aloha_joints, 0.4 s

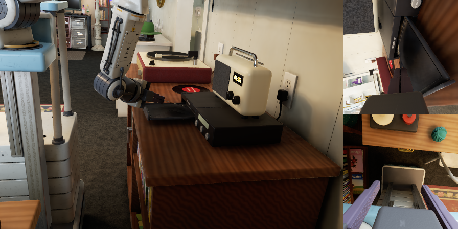R joints -49 3 116 0 60 49, 505 59 312, 0 0 -100, 0 -100 0, 80. L joints 67 64 132 -117 75 106, 231 589 75, -66 66 -37, 26 -26 -93, 1. Torso joints 742. Camera 1166 435 383, -92 19 -35, 18 98 6
[1.171, 1.109, 2.310, -2.045, 1.301, 1.844, 0.01, -0.847, 0.053, 2.032, -0.005, 1.053, 0.850, 1.00, 0.742]

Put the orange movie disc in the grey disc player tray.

[1.177, 1.128, 2.295, -2.051, 1.305, 1.847, 0.38, -0.847, 0.053, 2.031, -0.005, 1.053, 0.850, 1.00, 0.742]
